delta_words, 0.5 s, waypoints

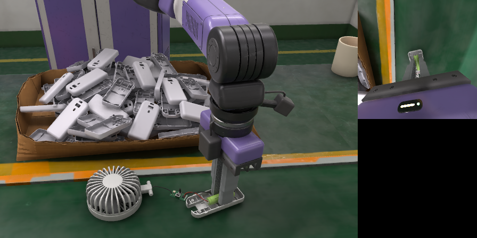R 83 450 422, 0 100 0, 43 0 -90, 14. Camera 471, 1 57 82, 100 -2 0

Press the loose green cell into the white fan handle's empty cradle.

R up 4 tipnear 1 close 7
